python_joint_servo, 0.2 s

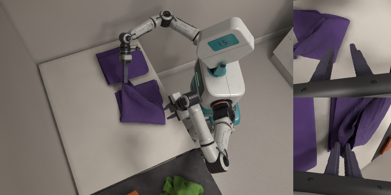R joints 96 40 -94 76 -47 64 -167, 563 -82 881, 4 72 -70, -26 68 69, 11. L joints 132 61 -86 121 -58 98 -91, 344 207 1021, 24 -17 -96, -34 91 -25, 39. Torso joints 204. Base. Camera 560 737 2243, -8 -45 -89, -100 6 6
right.servo_j([1.676, 0.700, -1.636, 1.326, -0.824, 1.124, -2.911])
right.gripper.move(0.011)
left.servo_j([2.310, 1.059, -1.498, 2.115, -1.013, 1.706, -1.583])
left.gripper.move(0.039)
torso.move(0.204)
base.move(0.000, 0.000, 0.000)

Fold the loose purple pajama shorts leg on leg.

right.servo_j([1.625, 0.715, -1.615, 1.290, -0.796, 1.134, -2.976])
right.gripper.move(0.006)
left.servo_j([2.293, 0.973, -1.507, 2.070, -1.023, 1.698, -1.555])
